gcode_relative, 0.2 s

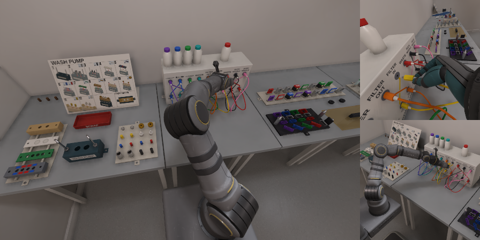R 620 -185 191, 79 5 -61, -6 -98 -17, 0, tips 12 32 105, 14 47 106, 5 37 56. Base. Head -10 51. Camera 15 146 675, 62 -11 -78, -17 -98 0

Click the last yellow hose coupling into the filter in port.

G91 G1 X7.9 Y0.8 Z-7.9 A-0.1 B0.0 C-3.3 S0.0
M100 (thumb) 0.7 1.5 -0.1
M100 (index) 0.0 -1.0 -0.9
